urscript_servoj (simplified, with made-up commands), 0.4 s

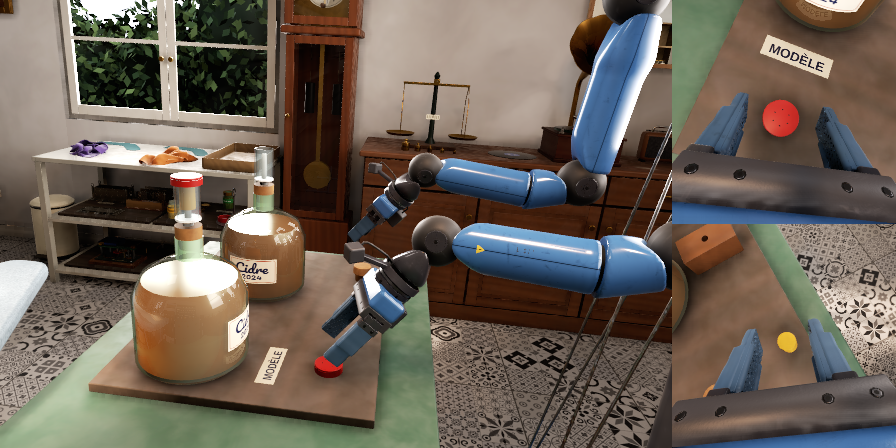R joints 4 -1 98 -12 -58 -161, 564 -287 94, 61 -22 -76, -34 -94 0, 49. L joints -11 0 91 -16 -54 -154, 573 174 67, 64 11 -76, 17 -99 0, 71. Torso joints 785. Base. Camera 517 861 483, 9 -95 -31, -99 -11 5
right: servoj([0.0637, -0.0211, 1.7028, -0.2137, -1.0084, -2.8042])
right: rq_move(122)
left: servoj([-0.1859, 0.0053, 1.5903, -0.2830, -0.9448, -2.6959])
left: rq_move(62)
set_torso([0.785])
set_base([0.000, 0.000, 0.0000])

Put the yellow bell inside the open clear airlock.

right: servoj([0.0638, -0.0156, 1.6887, -0.2152, -1.0001, -2.8024])
set_base([0.000, 0.000, -0.0004])
